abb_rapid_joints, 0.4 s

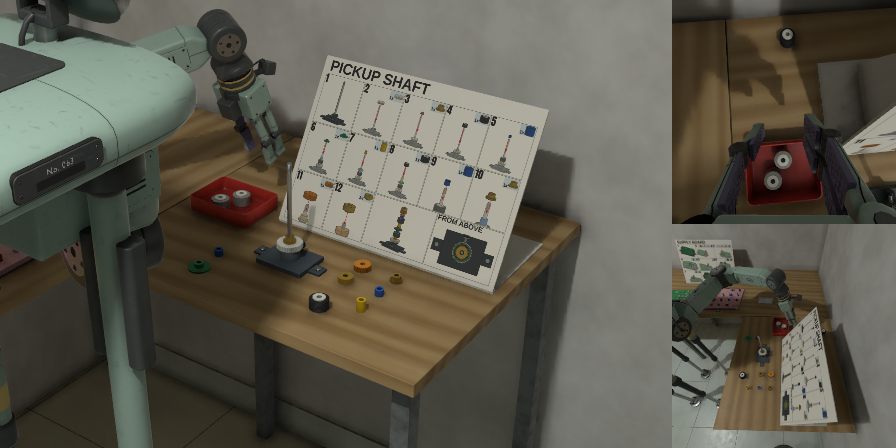R joints -73 94 75 104 91 85 -27, 762 163 101, 35 -4 -94, -9 -100 1, 49. Torso joints 573. Base. Camera -683 -969 953, 73 49 -48, 56 -83 1
MoveAbsJ [-73.0,93.9,75.3,104.4,91.4,84.5,-27.1], vmax, fine, tool0;
g_MoveTo 49.4;
Set_torso [572.8];
Set_base [0.0,0.0,0.0];

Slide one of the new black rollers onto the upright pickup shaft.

MoveAbsJ [-59.0,94.7,77.3,83.2,91.3,82.6,-13.1], vmax, fine, tool0;
